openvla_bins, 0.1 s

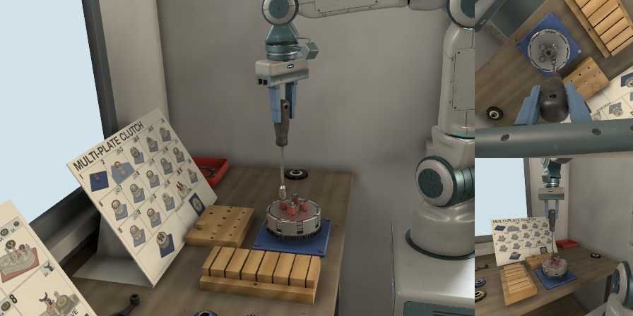R 99 -94 1034, 5 93 35, -78 26 -57, 31. Base. Camera 1402, -6 -93 -35

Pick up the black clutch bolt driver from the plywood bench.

128 127 128 127 115 123 50 128 128 128
